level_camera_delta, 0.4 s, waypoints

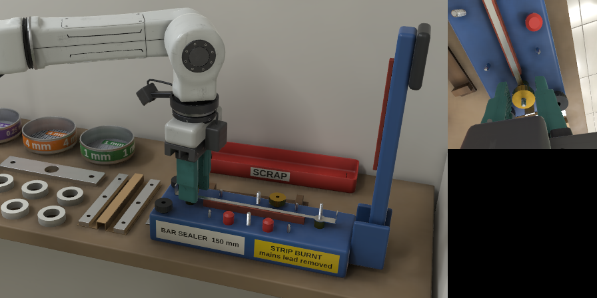R -31 538 870, 0 100 0, -41 0 -91, 30. Camera 618, 1 48 88, 100 -3 0

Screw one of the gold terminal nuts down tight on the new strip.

R500500506500393500500
